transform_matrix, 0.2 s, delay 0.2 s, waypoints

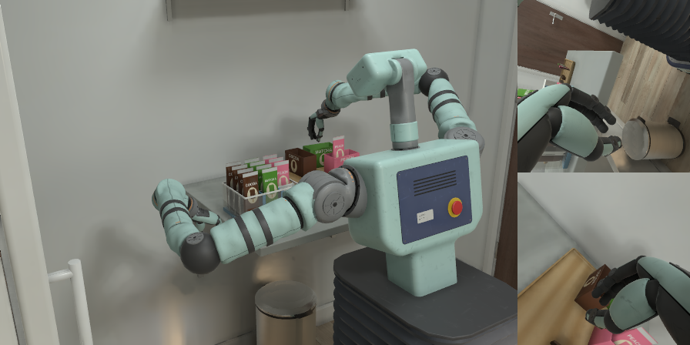R 618 -119 196, 8 0 -100, 100 1 8, 13, tips 12 26 104, 20 52 105, 5 52 105. L 433 376 21, 33 -16 -93, 23 97 -8, 13, tips 12 -27 104, 21 -53 105, 5 -52 105. Base. Camera -855 918 701, 83 -45 -33, -49 -87 -2
right matrix: -0.014 0.997 0.081 0.618 1.000 0.014 0.001 -0.119 -0.001 0.081 -0.997 0.196; gripper: 0.013; thumb: 0.012 0.026 0.104; index: 0.020 0.052 0.105; middle: 0.005 0.052 0.105
left matrix: -0.916 0.235 0.325 0.433 0.192 0.969 -0.158 0.376 -0.352 -0.082 -0.932 0.021; gripper: 0.013; thumb: 0.012 -0.027 0.104; index: 0.021 -0.053 0.105; middle: 0.005 -0.052 0.105
base: 0.000 0.000 0.000

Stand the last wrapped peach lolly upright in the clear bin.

right matrix: -0.038 0.995 0.092 0.650 0.999 0.039 -0.005 -0.206 -0.008 0.091 -0.996 0.196; thumb: 0.012 0.027 0.104; middle: 0.005 0.053 0.105
left matrix: -0.915 0.235 0.327 0.433 0.192 0.968 -0.159 0.376 -0.354 -0.083 -0.932 0.021; gripper: 0.015; middle: 0.005 -0.053 0.105
base: 0.000 0.000 -0.001
